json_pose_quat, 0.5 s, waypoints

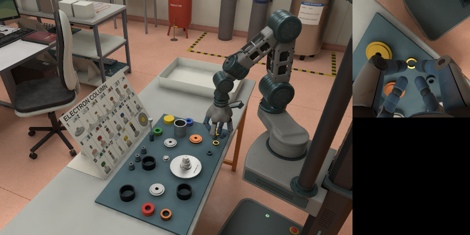R 344 50 70, 0 0 -100, -14 99 0, 26, tips 0 -23 157, 23 0 157, 0 23 157, -23 0 157. Camera -106 949 890, 48 -64 -59, -80 -60 0
{"arm": {"position": [0.344, 0.050, 0.070], "rotation": [0.002, -0.070, 0.998, 0.001], "gripper": 0.026, "thumb": [0.000, -0.023, 0.157], "index": [0.023, 0.000, 0.157], "middle": [0.000, 0.023, 0.157], "ring": [-0.023, 0.000, 0.157]}}

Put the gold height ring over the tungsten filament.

{"arm": {"position": [0.344, 0.052, 0.030], "rotation": [0.002, -0.070, 0.998, 0.000], "gripper": 0.027, "middle": [0.000, 0.022, 0.157]}}
